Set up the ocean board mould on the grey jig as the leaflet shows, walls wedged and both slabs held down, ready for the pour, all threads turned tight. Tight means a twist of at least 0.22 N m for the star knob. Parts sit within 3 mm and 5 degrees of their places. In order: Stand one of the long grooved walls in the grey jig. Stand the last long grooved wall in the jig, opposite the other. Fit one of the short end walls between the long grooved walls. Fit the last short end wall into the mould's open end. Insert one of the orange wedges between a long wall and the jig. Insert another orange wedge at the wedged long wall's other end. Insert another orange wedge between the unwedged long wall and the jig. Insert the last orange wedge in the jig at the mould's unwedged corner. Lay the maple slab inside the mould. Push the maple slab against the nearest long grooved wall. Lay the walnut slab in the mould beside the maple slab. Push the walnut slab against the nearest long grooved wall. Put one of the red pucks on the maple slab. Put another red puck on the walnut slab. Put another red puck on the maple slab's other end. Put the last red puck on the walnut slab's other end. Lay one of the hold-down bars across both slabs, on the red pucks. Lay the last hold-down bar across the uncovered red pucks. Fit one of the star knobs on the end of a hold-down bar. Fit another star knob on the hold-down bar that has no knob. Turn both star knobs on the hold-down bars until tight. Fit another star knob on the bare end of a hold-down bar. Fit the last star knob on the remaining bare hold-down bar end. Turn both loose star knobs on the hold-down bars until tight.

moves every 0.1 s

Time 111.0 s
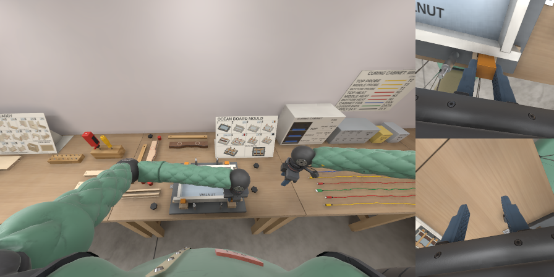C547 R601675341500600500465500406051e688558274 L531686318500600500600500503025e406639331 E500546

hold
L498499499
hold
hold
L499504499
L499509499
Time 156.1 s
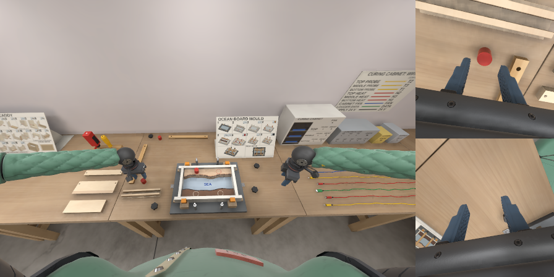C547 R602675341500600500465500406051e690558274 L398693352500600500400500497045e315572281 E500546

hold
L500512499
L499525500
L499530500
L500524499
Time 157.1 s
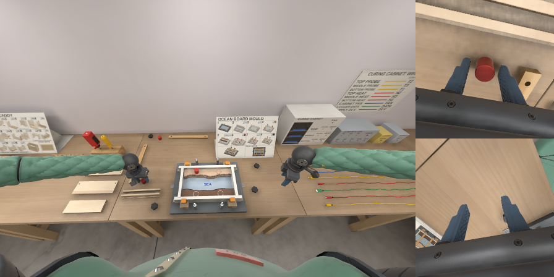C547 R602675341500600500465500406051e690558274 L398705352500600500400500497045e317578285 E500546

L500499499500500500460
L500499500500500500473
hold
hold
hold
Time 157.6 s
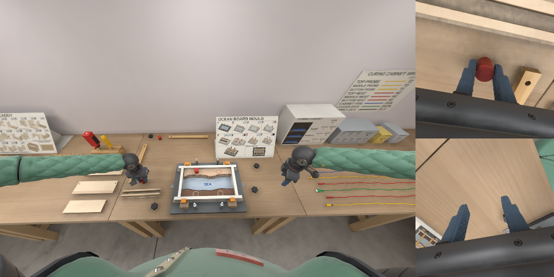C547 R602675341500600500465500406051e690558274 L398705352500600500400500497026e318578286 E500546

L504488497
L512476495e501493505
L529472491e504494512
L546474486
L556477484
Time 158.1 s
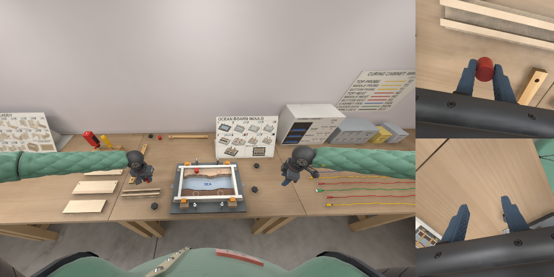C547 R602675341500600500465500406051e690558274 L409695349500600500400500497026e318576288 E500546

L561478482
L560479482
L560480482e526511539
L562481481e532512544
L562484481
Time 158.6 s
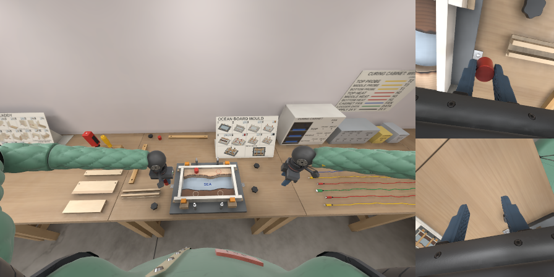C547 R602675341500600500465500406051e689558273 L441684341500600500400500497026e329581306 E500546

L562488481
L561493482
L562501481
L558507483
L546511485e545522530
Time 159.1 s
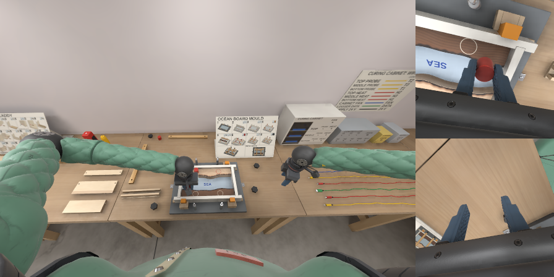C547 R602675341500600500465500406051e689558273 L476683331500600500400500497026e352594327 E500546

L531514490e533518519
L515520494
L504523497
L498515499
hold
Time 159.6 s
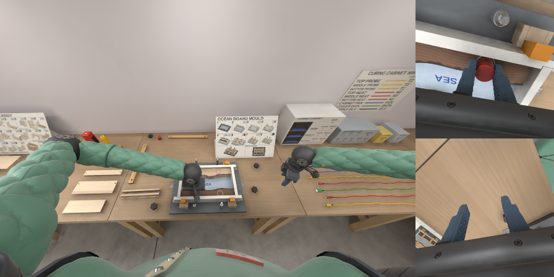C547 R601675341500600500465500406051e689558273 L482692329500600500400500497026e361602331 E500546

hold
hold
L499499499
L499497499
hold
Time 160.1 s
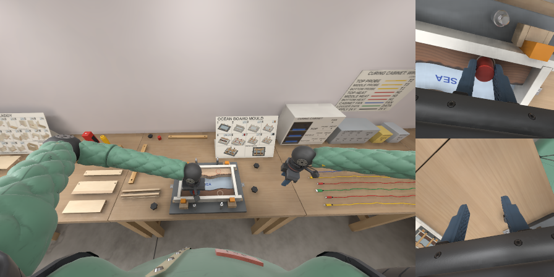C547 R601675341500600500465500406051e689558273 L481692329500600500400500497026e360602331 E500546

L498497498
L498499498
L499502499
L499502499
hold
hold
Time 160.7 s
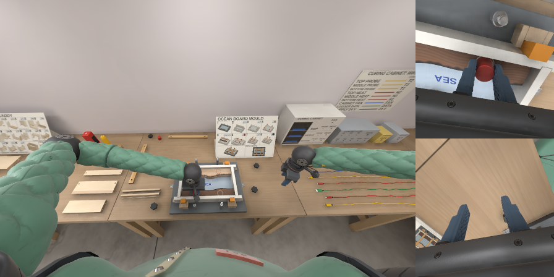C547 R601675341500600500465500406051e689558273 L481692329500600500400500497026e360602331 E500546

L499500499500500500515
hold
hold
hold
hold
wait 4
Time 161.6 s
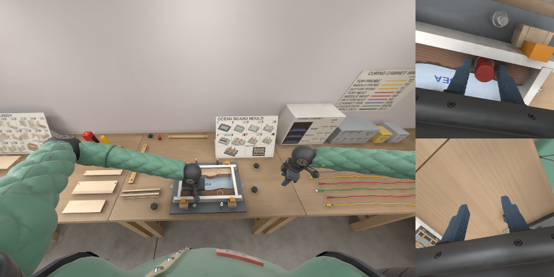C547 R601675341500600500465500406051e689558273 L481692329500600500400500497041e360602331 E500546

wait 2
L498499498
hold
L499499499
hold
L499497499
L499488499
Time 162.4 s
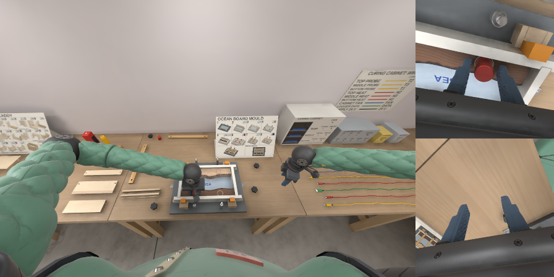C547 R601675341500600500465500406051e689558273 L481692329500600500400500497041e360602330 E500546

L498478500
L496476504500499500500
L491480510500497500500
L484485521500495500500
L476489531500493500500
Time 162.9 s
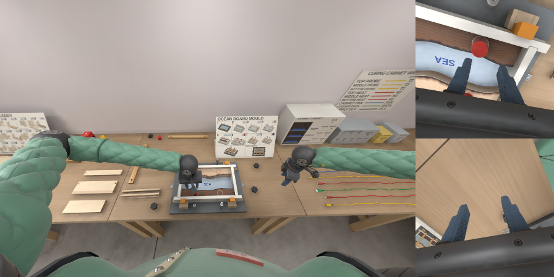C547 R601675341500600500465500406051e689558273 L478683334500600500400500493041e356595330 E500546

L469492541500492500500
L466495546500490499500
L464499548500490500500e483485490
L462500551501489500503e486487491
L462501551501489500500e489489493
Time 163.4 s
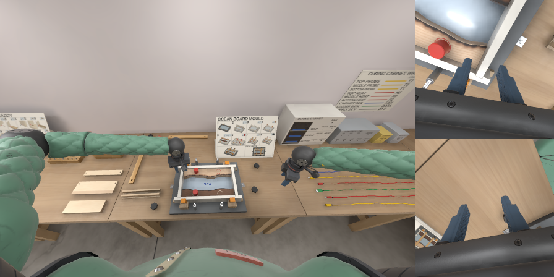C547 R602675341500600500465500406051e689558273 L458681361501600500404500473041e345587323 E500546

L461502551500489500500
L460503552500489500500
L459504554501489500500
L460506554501489500500
L461506553501488500500e505498506
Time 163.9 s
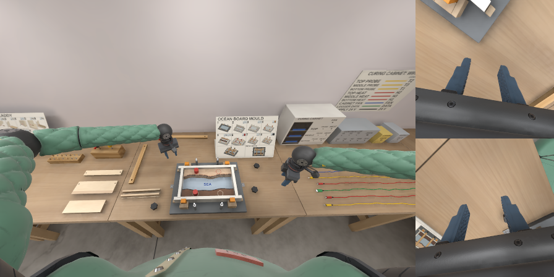C547 R602675341500600500465500406051e689558273 L438684389501600500411501454044e341584320 E500546

L462506552500489500503
L462506552500489501500
L461507553501489501500
L462508552501489500500
L462508552501489500500e520507517
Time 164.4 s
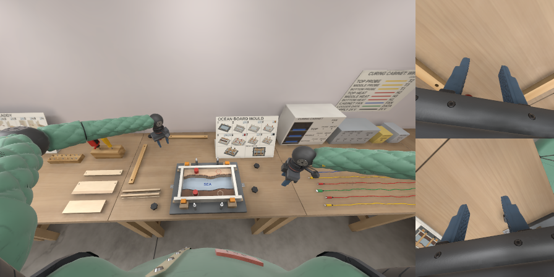C547 R602675341500600500465500406051e689558273 L417689417501600499422500437047e345585323 E500546

L462509551501489501500e524508520
L466507547501490501500e525509519
L472506537501492500500e524510518
L484502522501495500500
hold
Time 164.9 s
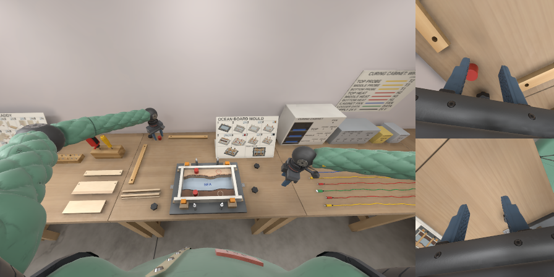C547 R602675340500600500465500406051e689558272 L404692435501600500432500427047e353587329 E500546

hold
L499499498
L498500501
L495504511
L491509522
